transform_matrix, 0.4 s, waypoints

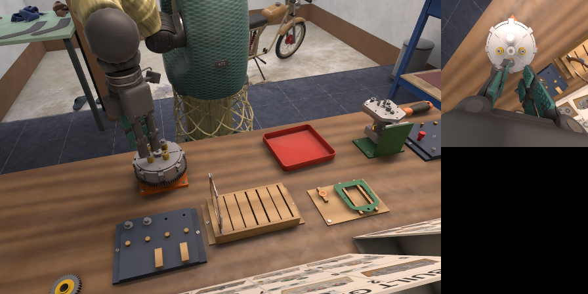R 758 -347 143, 0 1 -100, 89 45 0, 28. Base. Camera 1266 -307 529, -73 19 -65, 29 96 -4
matrix: -0.448 0.894 0.002 0.758 0.894 0.448 0.006 -0.347 0.004 0.004 -1.000 0.143; gripper: 0.028
base: 0.000 0.000 0.000

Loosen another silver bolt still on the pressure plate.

matrix: 0.044 0.999 -0.002 0.744 0.999 -0.044 0.004 -0.343 0.004 -0.002 -1.000 0.137
